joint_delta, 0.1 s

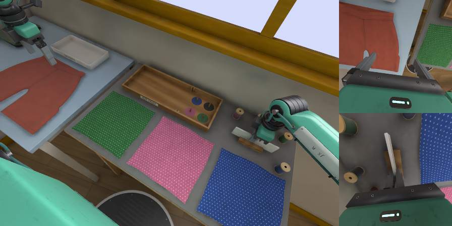R joints 93 47 -99 94 -89 83 -43, 627 -269 43, 0 0 -100, -100 0 0, 5. L joints -14 86 40 109 96 -116 19, 406 562 218, 0 0 -100, 0 -100 0, 110. Torso joints 521. Base. Camera 203 -83 609, 51 24 -83, 51 -86 6

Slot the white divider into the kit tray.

R519502514505515521493495 B500500500
